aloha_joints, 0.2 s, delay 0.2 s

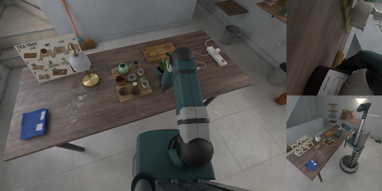R joints -3 68 100 -56 -73, 706 2 38, 70 -54 -46, 61 79 0, 69, tips 16 3 126, 21 86 126, 4 88 125. Torso joints 663. Base. Head 0 60. Camera 7 173 848, 50 0 -87, 0 -100 0
[-0.046, 1.187, 1.749, -0.985, -1.269, 0.72, 0.016, 0.003, 0.126, 0.021, 0.086, 0.126, 0.004, 0.088, 0.125, 0.663, 0.000, 0.000, 0.000, 0.002, 1.047]

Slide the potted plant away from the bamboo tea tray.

[0.040, 1.179, 1.783, -1.010, -1.267, 0.56, 0.015, 0.012, 0.126, 0.021, 0.075, 0.126, 0.004, 0.082, 0.125, 0.663, 0.000, 0.000, 0.000, 0.002, 1.046]
